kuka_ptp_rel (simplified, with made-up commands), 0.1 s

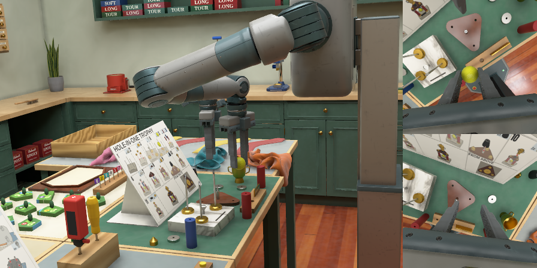R joints 78 33 -107 120 -111 76 -99, 463 -120 168, 0 0 -100, 18 -98 0, 56. L joints 72 10 -108 128 63 -85 95, 328 -19 169, 0 0 -100, -45 -89 0, 41. Torso joints 875. Base. Camera -126 1547 642, 34 -91 -22, -94 -34 -6

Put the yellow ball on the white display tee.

L: PTP_REL {A1 1.55, A2 4.11, A3 1.08, A4 1.02, A5 1.72, A6 0.39, A7 -1.45}
L: GRIP(31.3)
